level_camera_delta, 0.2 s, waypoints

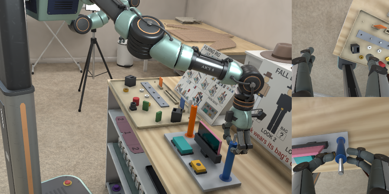R 314 512 792, 0 100 1, 25 1 -97, 26, tips 0 -22 129, 12 21 131, -12 21 130. L -62 426 1668, 0 100 0, 60 0 -80, 126, tips 0 75 145, 12 -74 147, -12 -74 147. Base. Camera 643, 3 41 91, 100 -8 0

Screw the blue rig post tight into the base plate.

R499500500500443499499t500500500i500499500m500500500 L500500500500500500500 B500500500
